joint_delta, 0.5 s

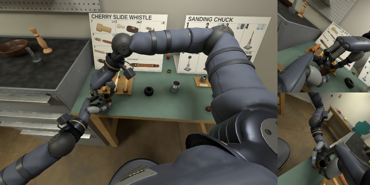R joints 93 42 -91 115 102 -55 -17, 433 -37 948, 2 -2 -100, 5 100 -2, 24, tips 15 27 124, 23 66 125, 7 66 125, -10 43 56, -22 42 51. L joints 39 45 -75 130 -13 -38 145, 434 -33 910, 12 -95 -28, -99 -12 0, 24, tips 15 -27 124, 24 -66 125, 6 -67 125, -10 -43 56, -22 -42 51. Torso joints 627. Base. Camera 117 -34 1331, 55 -28 -79, -45 -89 0

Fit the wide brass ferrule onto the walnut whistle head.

R488498502486518497486485t501510498i499495499m500495498r500500500l501499500 L500500500501500500500485t501491498i499505499m500503499r500501500l500500501 B500500500
